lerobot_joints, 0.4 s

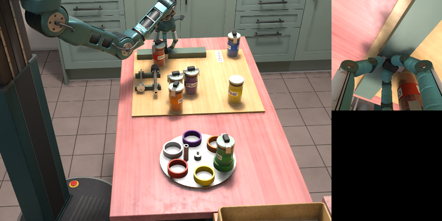R joints -58 47 70 30 -88 137, 338 508 55, 0 0 -100, 31 -95 0, 18, tips 0 -16 152, 16 9 152, -15 9 153. Torso joints 635. Base. Camera 721 -1075 962, -19 77 -61, 97 23 -2
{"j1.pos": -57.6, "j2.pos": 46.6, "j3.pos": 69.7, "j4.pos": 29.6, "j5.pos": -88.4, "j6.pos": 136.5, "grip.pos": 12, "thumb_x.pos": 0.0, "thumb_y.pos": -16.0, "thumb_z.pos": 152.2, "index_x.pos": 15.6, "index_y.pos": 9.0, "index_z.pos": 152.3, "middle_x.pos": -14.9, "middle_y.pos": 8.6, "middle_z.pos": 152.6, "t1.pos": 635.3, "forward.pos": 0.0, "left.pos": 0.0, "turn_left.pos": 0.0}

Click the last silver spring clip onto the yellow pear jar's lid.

{"j1.pos": -57.6, "j2.pos": 47.5, "j3.pos": 70.8, "j4.pos": 29.6, "j5.pos": -90.0, "j6.pos": 137.5, "grip.pos": 13, "thumb_x.pos": 0.0, "thumb_y.pos": 9.7, "thumb_z.pos": 135.8, "index_x.pos": -19.2, "index_y.pos": -11.0, "index_z.pos": 123.4, "middle_x.pos": 19.6, "middle_y.pos": -11.6, "middle_z.pos": 123.4, "t1.pos": 635.5, "forward.pos": 0.0, "left.pos": 0.0, "turn_left.pos": 0.0}
